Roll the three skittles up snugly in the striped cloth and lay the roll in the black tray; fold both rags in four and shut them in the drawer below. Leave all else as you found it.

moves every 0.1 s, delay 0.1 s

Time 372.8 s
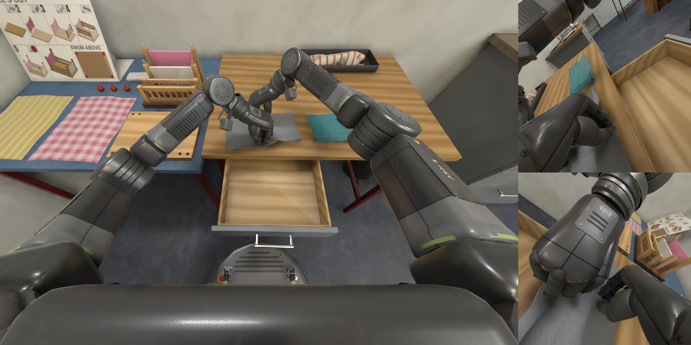C561 R499618371500600495400500504001t515536624i521552626m504552625r487547622l473549609e561567309 L501618346506600496400506493000t514463625i521448626m504450627r487452622l473451609e419588297 E500554

R501486499 L500487498
R501484499 L500485498
R501484499 L500485498
R500485498 L500485499
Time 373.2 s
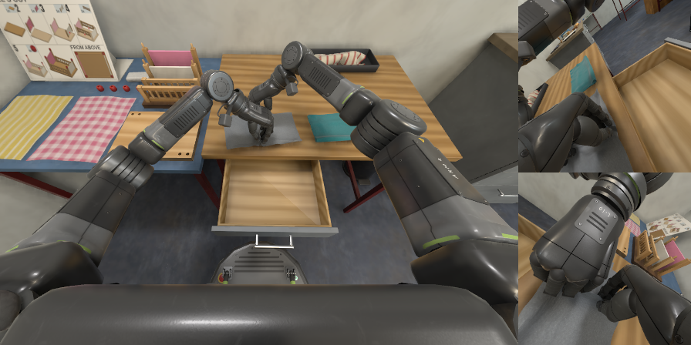C561 R499614371500600495400500504001t515536624i521552626m504552625r487547622l473549609e562565309 L501614345506600496400506493000t514463625i521448626m504450627r487452622l473451609e419587298 E500554

R501487498 L500487499
R501488499 L500489499
R501491499 L500491499
R500493499 L500494499
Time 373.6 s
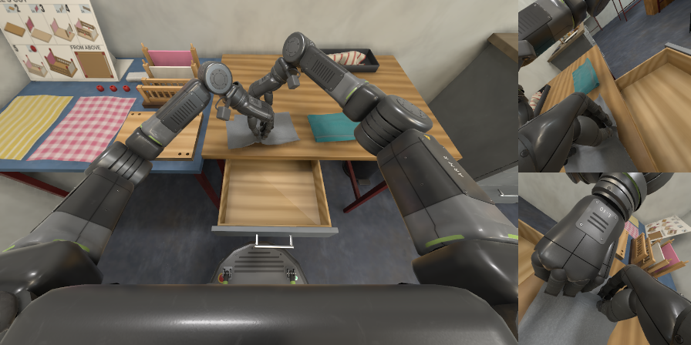C561 R499609371500600495400500504001t515536624i521552626m504552625r487547622l473549609e563563309 L501609345506600496400506493000t514463625i521448626m504450627r487452622l473451609e419585299 E500554

hold
hold
L500499499
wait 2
R500495498 L500495499
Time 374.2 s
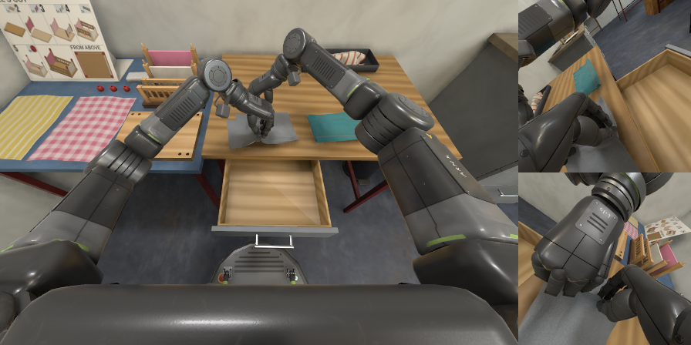C561 R499608371500600495400500504001t515536624i521552626m504552625r487547622l473549609e563562309 L501608345506600496400506493000t514463625i521448626m504450627r487452622l473451609e419584299 E500554

R500490498 L500490499
R501482499 L500482499
R501477499 L500478498
R500475499 L500476498
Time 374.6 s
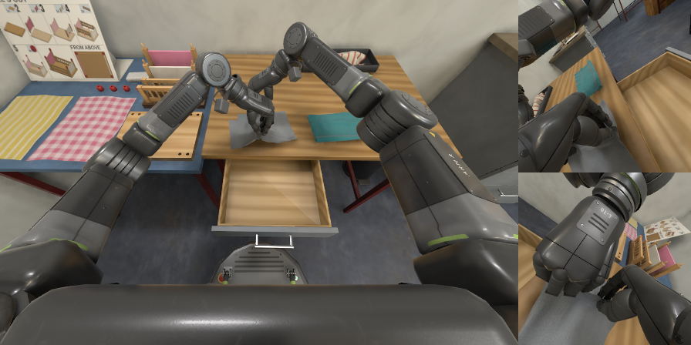C561 R499603371500600495400500504001t515536624i521552626m504552625r487547622l473549609e563561309 L501603345506600496400506493000t514463625i521448626m504450627r487452622l473451609e419583300 E500554

R500478499 L500478498
R500483499 L500483499
R500488499 L501488500
L500494499
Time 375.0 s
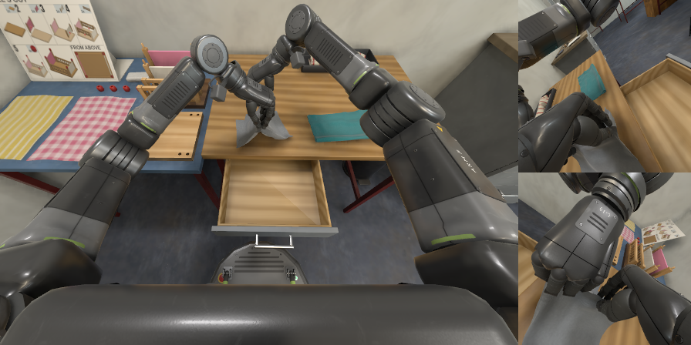C561 R499596371500600495400500504001t515536624i521552626m504552625r487547622l473549609e563557310 L501596345506600496400506493000t514463625i521448626m504450627r487452622l473451609e420579302 E500554

R500497499
hold
hold
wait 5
R501494499 L500495498
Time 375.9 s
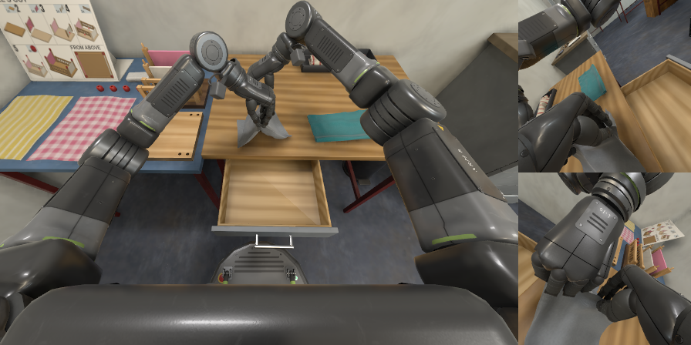C561 R499595371500600495400500504001t515536624i521552626m504552625r487547622l473549609e563557310 L501595345506600496400506493000t514463625i521448626m504450627r487452622l473451609e420578302 E500554

R501489499 L500489498
R501481499 L500482499
R501477498 L500477499
R500473498e498483501 L500473499
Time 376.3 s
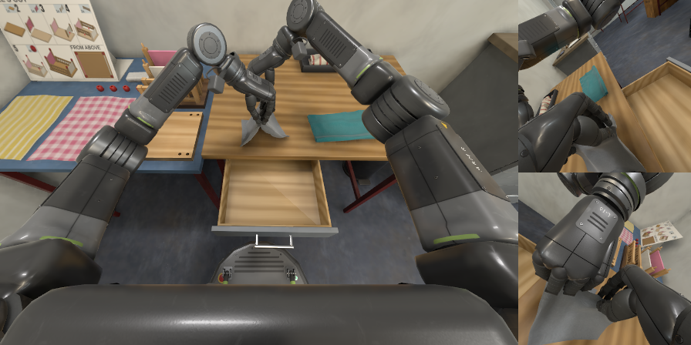C561 R499591371500600495400500504001t515536624i521552626m504552625r487547622l473549609e563555310 L501591345506600496400506493000t514463625i521448626m504450627r487452622l473451609e420577303 E500554

R500472498 L500471498
R501472499 L500473499
R501476499 L500476499
R500482499 L500483499
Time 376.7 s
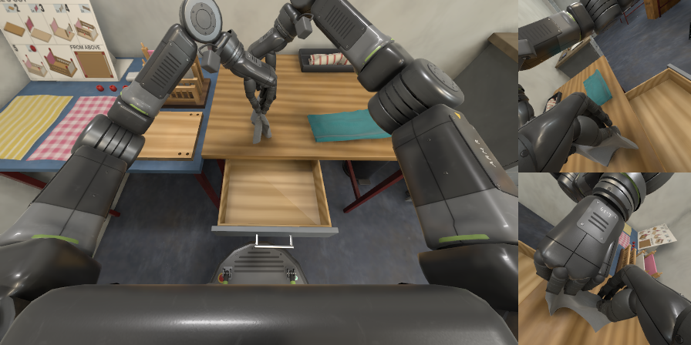C561 R499581370500600495400500504001t515536624i521552626m504552625r487547622l473549609e563549310 L500581345506600496400506493000t514463625i521448626m504450627r487452622l473451609e421571305 E500554

R500488499 L500488499
R500494499
hold
hold
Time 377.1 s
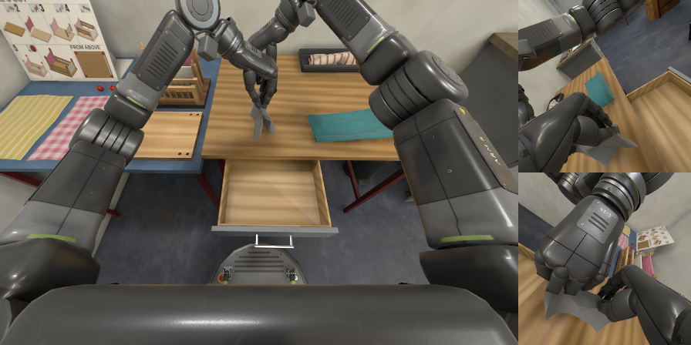C561 R499577371500600495400500504001t515536624i521552626m504552625r487547622l473549609e562546311 L500577345506600496400506493000t514463625i521448626m504450627r487452622l473451609e422568306 E500554

hold
hold
hold
hold
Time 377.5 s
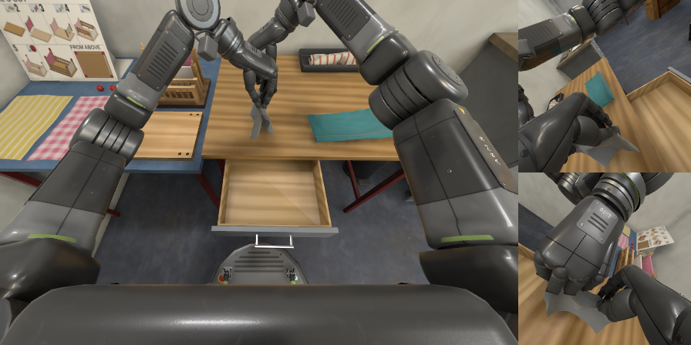C561 R499577371500600495400500504001t515536624i521552626m504552625r487547622l473549609e562546311 L500577345506600496400506493000t514463625i521448626m504450627r487452622l473451609e422568306 E500554

hold
hold
hold
hold
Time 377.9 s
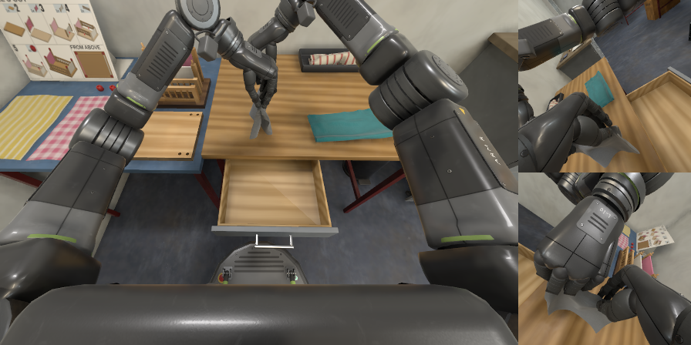C561 R499577371500600495400500504001t515536624i521552626m504552625r487547622l473549609e562546311 L500577345506600496400506493000t514463625i521448626m504450627r487452622l473451609e422568306 E500554

hold
hold
hold
hold
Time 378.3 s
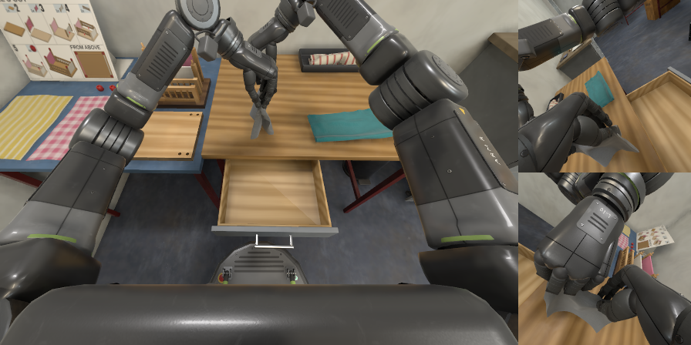C561 R499577371500600495400500504001t515536624i521552626m504552625r487547622l473549609e562546311 L500577345506600496400506493000t514463625i521448626m504450627r487452622l473451609e422569306 E500554

hold
hold
hold
hold
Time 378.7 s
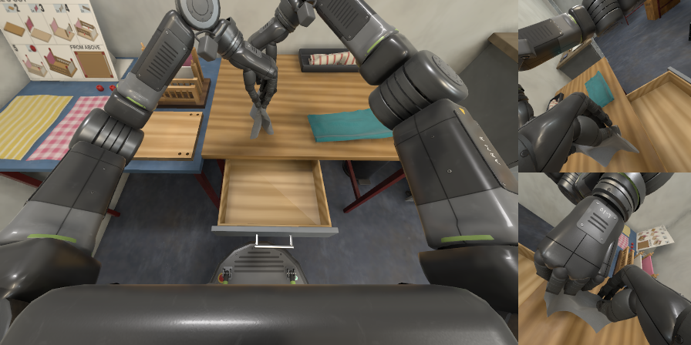C561 R499577371500600495400500504001t515536624i521552626m504552625r487547622l473549609e562546311 L500577345506600496400506493000t514463625i521448626m504450627r487452622l473451609e422568306 E500554

hold
hold
hold
hold
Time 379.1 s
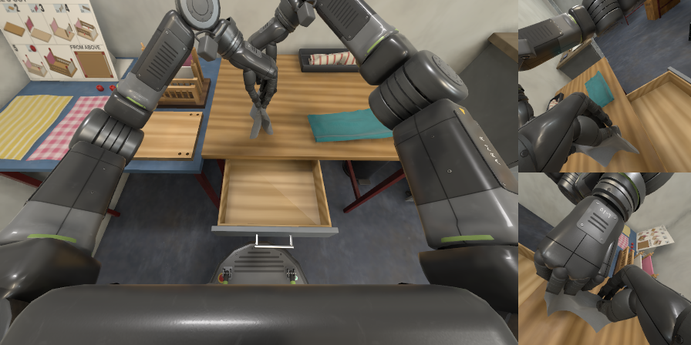C561 R499577371500600495400500504001t515536624i521552626m504552625r487547622l473549609e562546311 L500577345506600496400506493000t514463625i521448626m504450627r487452622l473451609e422568306 E500554

hold
hold
hold
B497500500
B487501500
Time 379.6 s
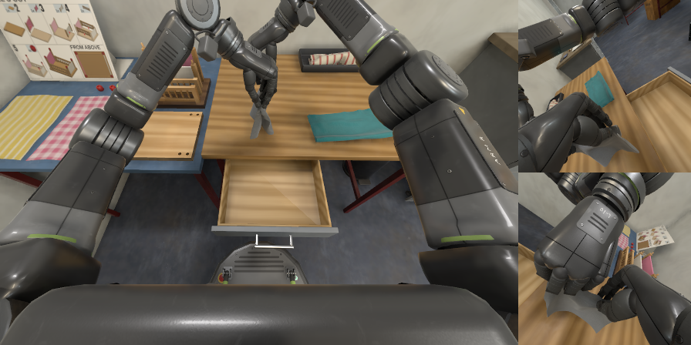C561 R499577371500600495400500504001t515536624i521552626m504552625r487547622l473549609e562546311 L500577345506600496400506493000t514463625i521448626m504450627r487452622l473451609e422568306 E500554

L500498497 B472503499
B458505499
B447506499
B441506499
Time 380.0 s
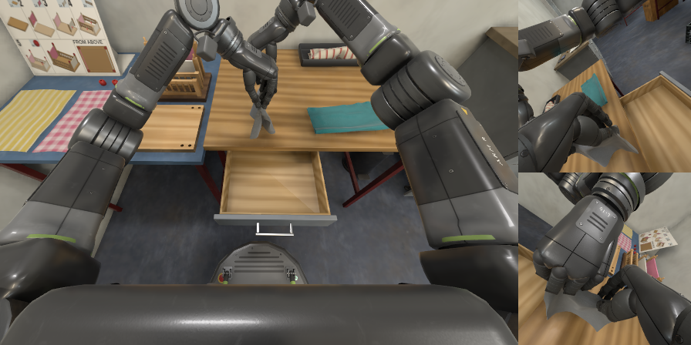C561 R499577369500600495400500504001t515536624i521552626m504552625r487547622l473549609e563546312 L500577344506600496400506493000t514463625i521448626m504450627r487452622l473451609e421568307 E500554

B441506499
B445505499
B454505499
B467503499
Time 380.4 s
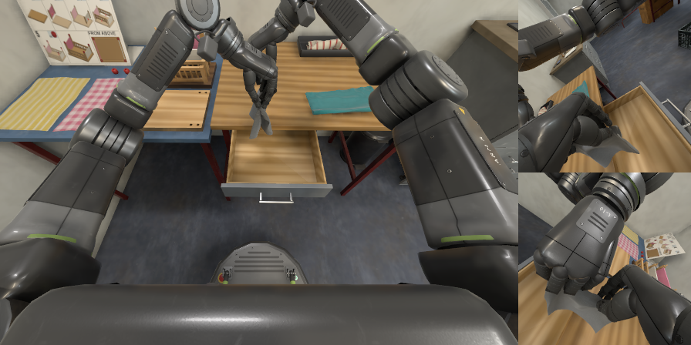C561 R499577371500600495400500504001t515536624i521552626m504552625r487547622l473549609e562546314 L500577345506600496400506493000t514463625i521448626m504450627r487452622l473451609e422569310 E500554

B483502500
hold
hold
hold
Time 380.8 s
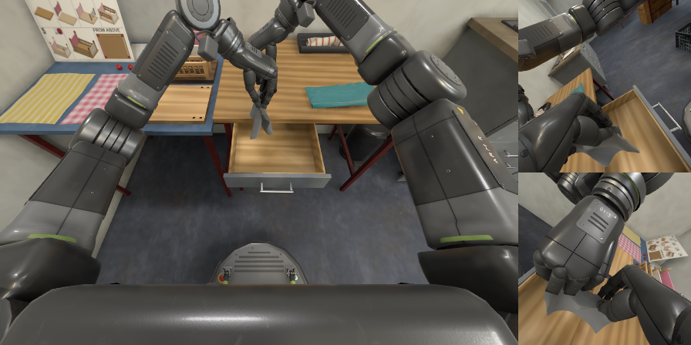C561 R499577371500600495400500504001t515536624i521552626m504552625r487547622l473549609e561546311 L501577346506600496400506493000t514463625i521448626m504450627r487452622l473451609e422569307 E500554

hold
hold
hold
hold
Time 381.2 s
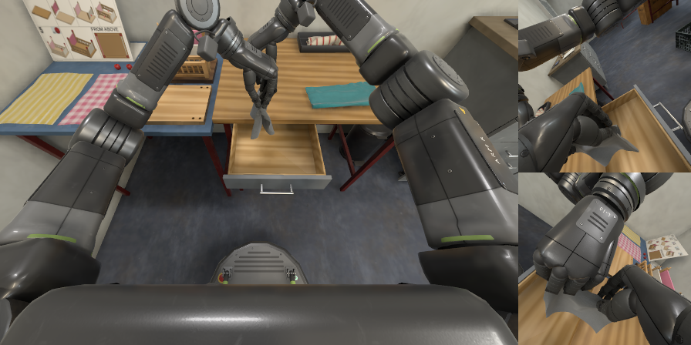C561 R499577370500600495400500504001t515536624i521552626m504552625r487547622l473549609e562546311 L500577345506600496400506493000t514463625i521448626m504450627r487452622l473451609e422568306 E500554

hold
hold
hold
hold
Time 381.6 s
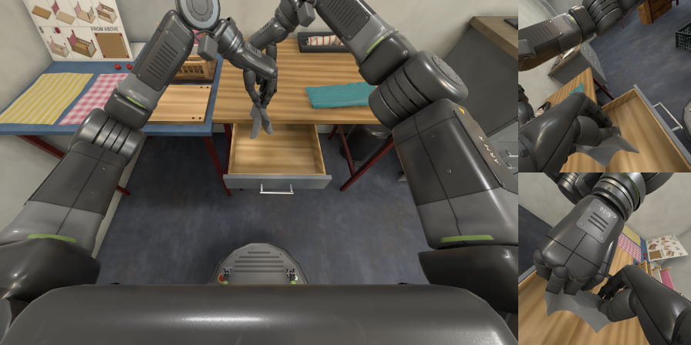C561 R499577371500600495400500504001t515536624i521552626m504552625r487547622l473549609e561546310 L500577345506600496400506493000t514463625i521448626m504450627r487452622l473451609e422568306 E500554

hold
L500499499
hold
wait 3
R505499495 L505499495
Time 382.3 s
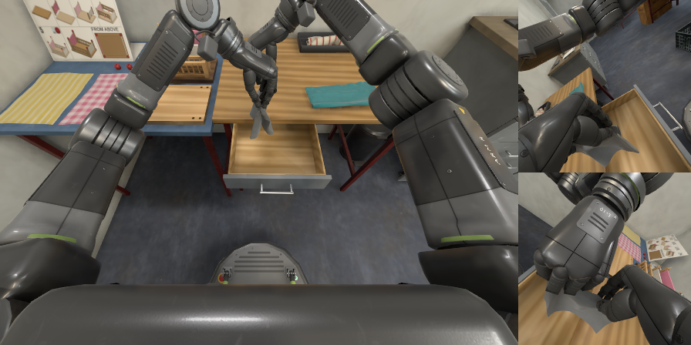C561 R499577371500600495400500504001t515536624i521552626m504552625r487547622l473549609e562546311 L500577345506600496400506493000t514463625i521448626m504450627r487452622l473451609e422568306 E500554

R511499491 L511499491
R519501486 L519501486
R525502482 L525502482
R529505481 L529505481
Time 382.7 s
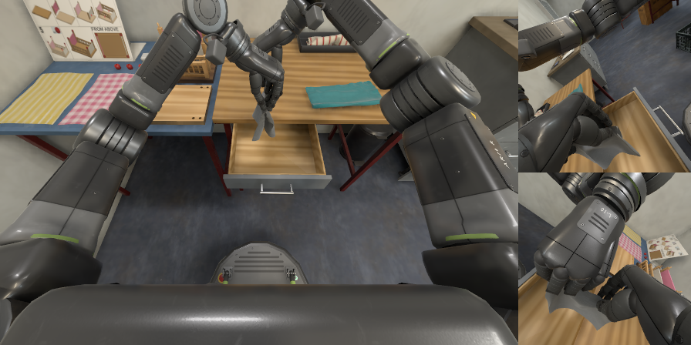C561 R504577367500600495400500504001t515536624i521552626m504552625r487547622l473549609e568548310 L505577342506600496400506493000t514463625i521448626m504450627r487452622l473451609e423569306 E500554

R531506482 L530506482
R532508486 L531507486
R532508490 L532509489
R533511492e526507489 L533511492
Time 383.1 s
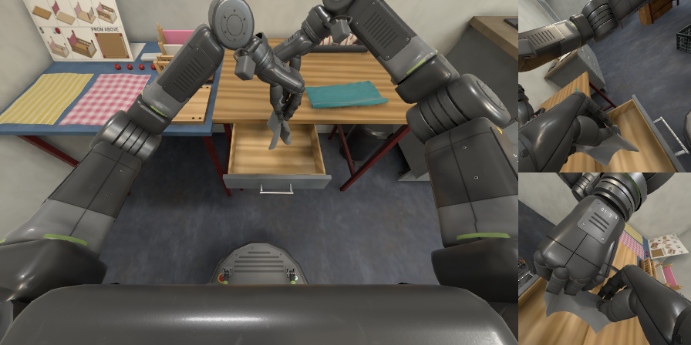C561 R516580361500600496400500504001t515536624i521552626m504552625r487547622l473549609e581552306 L517580336506600496400505493000t514463625i521448626m504450627r487452622l473451609e429571307 E500554

R535514493e526507488 L534515493
R534518493 L533517494
R531520494 L531520494
R526523495 L526523495
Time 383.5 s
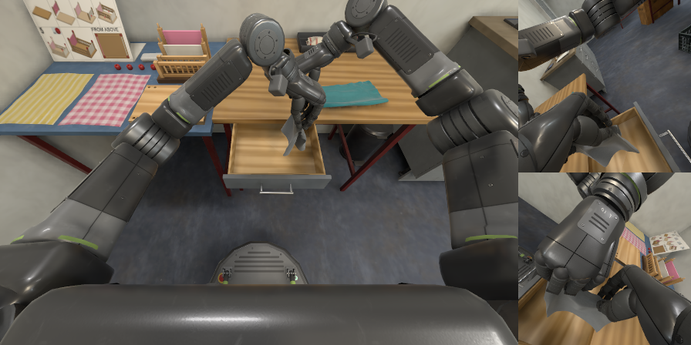C561 R529586359500600495400500504001t515536624i521552626m504552625r487547622l473549609e592556301 L530586334506600496400505493000t514463625i521448626m504450627r487452622l473451609e438573308 E500554

R520524496 L519525496
R513525498 L512525497
R507524499 L508524498
R504519499 L504519499
